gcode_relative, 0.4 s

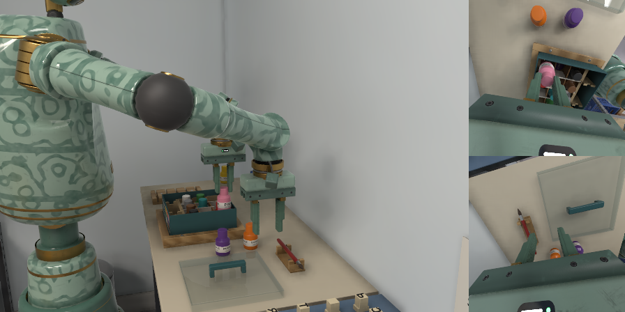R 477 -321 909, 0 0 -100, -100 0 0, 43. L 433 -86 932, -1 0 -100, -100 0 1, 23. Base. Camera 181 -1192 1299, 24 94 -24, 97 -25 -2

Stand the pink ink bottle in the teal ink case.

T2 G91 G1 X-0.3 Y0.9 Z-26.2 A0.4 B-0.2 C-0.6 S17.6
